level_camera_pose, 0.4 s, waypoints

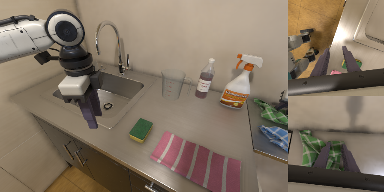R 685 447 479, 32 81 48, 83 0 -56, 34. L -153 309 291, 0 100 1, 0 -1 100, 40. Base. Head 0 37. Camera 1378, 0 60 80, 100 0 0
R671612370532581548583500444034 L462577323500600501500499600040 B500500500 E500500

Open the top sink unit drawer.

R671613370532582547582500443025 L462577323499600500500500600040
